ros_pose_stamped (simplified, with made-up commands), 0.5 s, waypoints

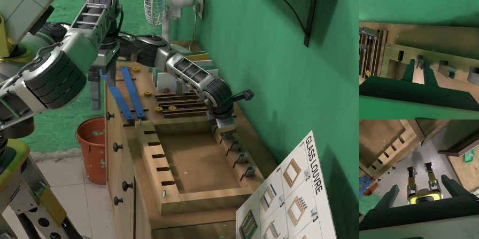R 278 -24 326, 0 0 -100, 0 -100 0, 110. L 557 298 74, 15 50 -85, 37 -83 -42, 23. Base. Camera 638 -1161 941, -13 86 -50, 98 18 5
right_pose: {position: {x: 0.2780, y: -0.0242, z: 0.3260}, orientation: {x: 1.000, y: 0.000, z: 0.000, w: 0.000}}
right_gripper: {position: 0.1100}
left_pose: {position: {x: 0.5565, y: 0.2979, z: 0.0737}, orientation: {x: -0.949, y: -0.162, z: -0.122, w: 0.242}}
left_gripper: {position: 0.0228}
base: {forward: 0.0000, left: 0.0000, turn_left: 0.000}

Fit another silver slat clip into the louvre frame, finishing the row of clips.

right_pose: {position: {x: 0.2779, y: -0.0243, z: 0.3260}, orientation: {x: 1.000, y: 0.000, z: 0.000, w: 0.000}}
left_pose: {position: {x: 0.5384, y: 0.3160, z: 0.1276}, orientation: {x: -0.953, y: -0.171, z: -0.124, w: 0.216}}
base: {forward: -0.0002, left: 0.0000, turn_left: 0.000}
